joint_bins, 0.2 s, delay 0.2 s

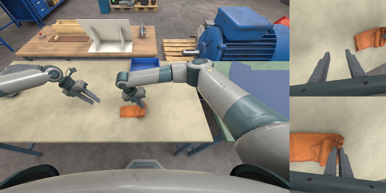R joints 74 2 -101 90 74 -99 91, 511 15 56, -1 -35 -94, 0 -94 35, 6. L joints 71 67 -91 109 98 -58 34, 516 313 109, 0 -44 -90, 0 -90 44, 44. Torso joints 789. Base. Head 0 54. Camera 129 3 704, 58 0 -81, 0 -100 0

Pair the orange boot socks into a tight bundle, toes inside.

130 114 118 110 135 125 124 13 128 128 128 128 128 128 128 88 128 128 128 128 128 128
